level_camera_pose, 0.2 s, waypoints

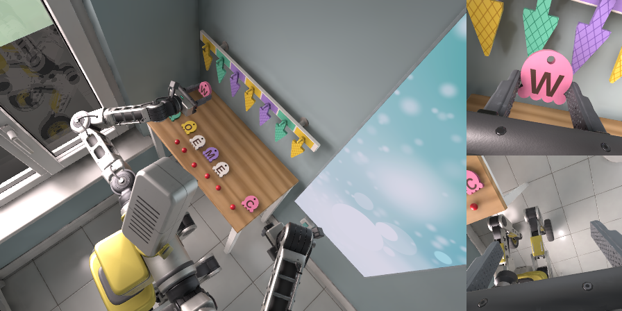R 198 891 120, 0 100 0, 54 0 -84, 110. L -41 967 727, 74 22 63, 65 0 -76, 57. Base. Camera 1178, 7 90 43, 100 -8 0
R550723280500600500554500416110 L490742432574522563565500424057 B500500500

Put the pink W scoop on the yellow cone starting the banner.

L485735444576504565565500424047 B499500500
